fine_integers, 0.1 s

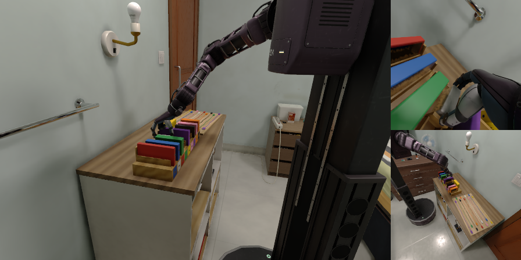R 457 -270 881, 0 0 -100, 98 -21 0, 61, tips 13 -2 104, 20 72 106, 5 71 105, -8 34 55, -18 33 50. Base. Camera 363 558 1214, -5 -94 -34, -100 5 3
45711,-27014,88126,-24459,-19702,42,6093,1284,-195,10410,1964,7205,10564,504,7112,10548,-823,3368,5546,-1818,3265,4993,0,0,0

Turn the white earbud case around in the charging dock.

45709,-27002,88093,-24464,-19712,31,4535,1281,600,10511,1970,7011,10564,506,6798,10543,-828,3374,5617,-1804,3272,4993,-5,-6,0
